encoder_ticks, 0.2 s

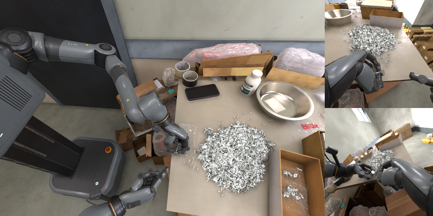R joints 62 72 -87 96 -126 -13 -75, 592 -90 54, 10 92 -37, 99 -11 0, 0, tips 35 77 95, 29 107 123, 6 40 65, -13 38 60. L joints 57 36 -63 87 48 -53 93, 677 -13 17, -7 -57 -82, -95 -22 23, 0, tips 18 -34 107, 25 -54 109, 6 -45 64, -14 -43 56. Torso joints 519. Camera 687 -201 605, -13 56 -82, 99 13 -7
2756,2865,1064,3136,618,1900,1196,0,35,77,95,29,107,123,6,40,65,-13,38,60,2696,2462,1327,3035,2590,1444,3101,0,18,-34,107,25,-54,109,6,-45,64,-14,-43,56,519

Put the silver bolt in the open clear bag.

2756,2865,1064,3136,618,1901,1196,0,36,77,94,29,111,121,6,40,65,-13,37,60,2695,2467,1329,3039,2593,1443,3099,0,19,-39,106,25,-48,105,6,-45,64,-13,-43,56,519
